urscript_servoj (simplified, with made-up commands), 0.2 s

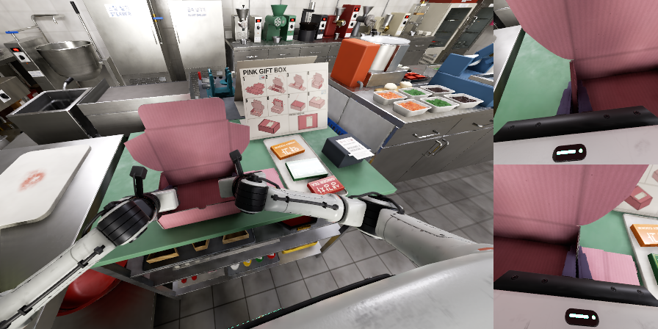R joints 40 26 -66 116 0 -89 70, 532 -88 19, 77 -2 -64, -3 -100 0, 2. L joints 33 37 -55 122 6 -81 61, 532 152 22, 76 -2 -64, -3 -100 0, 9. Torso joints 357. Base. Head -15 46. Camera 146 -21 478, 67 -19 -71, -27 -96 0
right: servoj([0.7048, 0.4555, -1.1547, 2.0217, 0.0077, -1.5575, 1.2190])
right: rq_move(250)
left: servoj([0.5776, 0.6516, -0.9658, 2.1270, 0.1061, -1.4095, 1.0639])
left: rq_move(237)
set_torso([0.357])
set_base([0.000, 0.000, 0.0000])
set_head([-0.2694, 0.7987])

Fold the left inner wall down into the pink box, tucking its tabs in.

right: servoj([0.6909, 0.4565, -1.1602, 1.9971, 0.0459, -1.5352, 1.2156])
right: rq_move(254)
left: servoj([0.5245, 0.6553, -0.9961, 2.1235, -0.0334, -1.3400, 1.1148])
left: rq_move(240)
set_torso([0.356])
set_base([0.000, 0.000, -0.0003])
